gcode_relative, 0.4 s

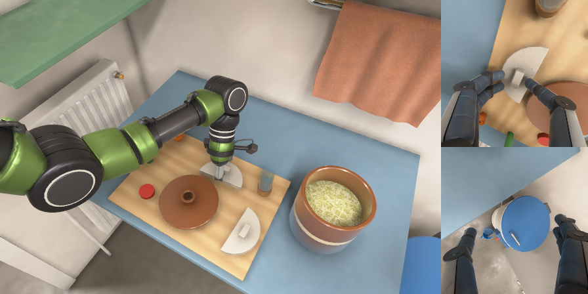R 667 -324 99, 42 25 -87, 91 -13 40, 126, tips 0 -75 146, 12 74 147, -12 74 147. L 572 221 58, 16 13 -98, -77 -60 -21, 33, tips 0 26 145, 12 -24 146, -12 -24 146. Camera 294 -114 696, 38 48 -79, 77 -64 -2

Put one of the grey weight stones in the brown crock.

T1 G91 G1 X-0.4 Y-0.1 Z0.3
T2 G91 G1 X-0.7 Y-0.5 Z-6.4 A-0.4 B-0.2 C0.3 S33.5
